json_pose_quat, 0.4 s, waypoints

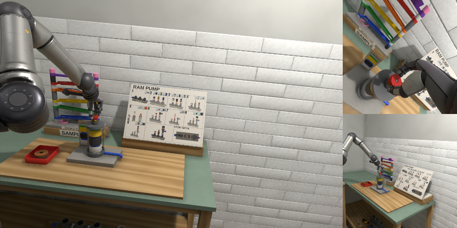R 474 -354 229, 0 0 -100, 86 -52 0, 35, tips 14 14 105, 20 62 105, 5 62 105, -9 36 46. Base. Camera -521 -266 611, 85 -40 -34, -40 -91 9
{"arm": {"position": [0.474, -0.354, 0.229], "rotation": [0.001, -0.871, -0.491, -0.001], "gripper": 0.035, "thumb": [0.014, 0.014, 0.105], "index": [0.020, 0.062, 0.105], "middle": [0.005, 0.062, 0.105], "ring": [-0.009, 0.036, 0.046]}, "base": [0.000, 0.000, 0.000]}

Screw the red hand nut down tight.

{"arm": {"position": [0.474, -0.355, 0.228], "rotation": [-0.002, -0.510, -0.860, 0.000], "gripper": 0.039, "thumb": [0.013, 0.013, 0.105], "index": [0.020, 0.065, 0.105], "middle": [0.005, 0.065, 0.105], "ring": [-0.009, 0.034, 0.054]}}
